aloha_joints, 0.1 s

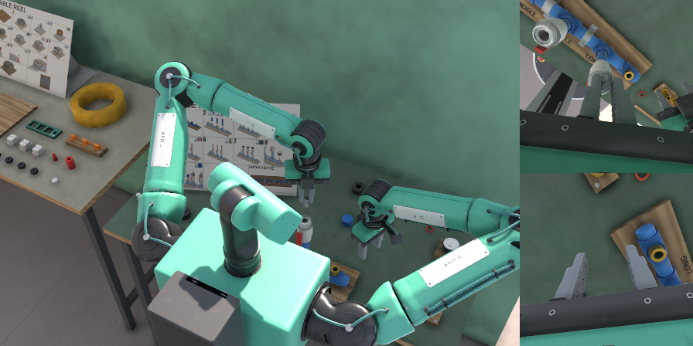R joints 122 41 -121 131 -78 68 13, 419 -163 140, 1 0 -100, -93 37 0, 46. L joints 123 23 -95 118 -59 83 -58, 392 16 285, 0 0 -100, 49 -87 0, 13. Torso joints 546. Base. Camera -550 -434 1443, 59 37 -71, 49 -87 -5
[2.149, 0.394, -1.662, 2.067, -1.037, 1.451, -1.011, 0.12, 2.124, 0.721, -2.113, 2.289, -1.358, 1.192, 0.225, 0.42, 0.546, 0.000, 0.000, 0.000]

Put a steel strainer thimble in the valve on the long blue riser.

[2.158, 0.390, -1.645, 2.076, -1.015, 1.456, -0.993, 0.00, 2.124, 0.721, -2.113, 2.288, -1.358, 1.192, 0.224, 0.42, 0.546, 0.000, 0.000, 0.000]
